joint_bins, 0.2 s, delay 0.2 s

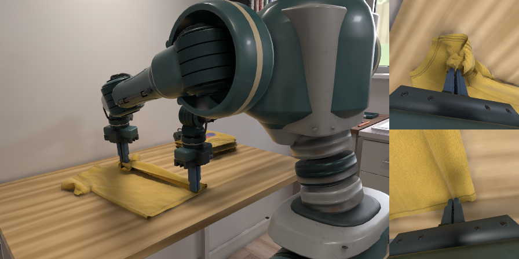R joints 69 10 -98 105 -113 85 91, 317 34 823, 0 0 -100, 11 -99 0, 2. L joints 74 2 -79 29 76 -77 -39, 632 88 840, 4 -7 -100, -91 -42 -1, 4. Torso joints 403. Base. Camera -305 561 1186, 74 -63 -23, -65 -76 -2

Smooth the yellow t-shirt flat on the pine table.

128 128 128 128 128 128 128 9 128 128 128 128 128 128 128 76 128 128 128 128
